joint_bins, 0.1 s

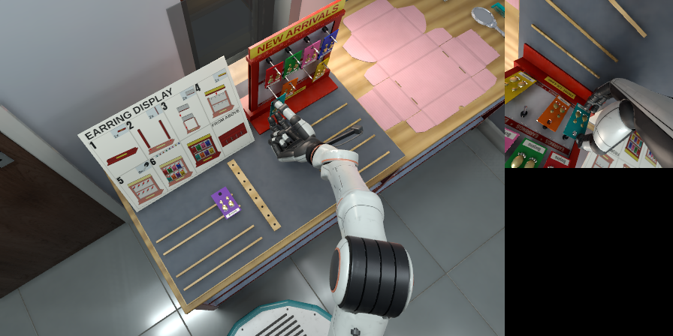R joints 43 43 99 86 42 41, 726 -389 117, 100 3 2, 2 3 -100, 64, tips 20 24 177, 34 107 178, 9 112 178, -14 60 80, -31 60 72. Torso joints 573. Base. Camera 309 -17 1096, 30 -20 -93, -56 -83 0

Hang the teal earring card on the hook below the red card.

127 130 125 126 127 130 92 128 128 128 128 128 128 128 128 128 128 128 128 128 128 128 128 128 128 128
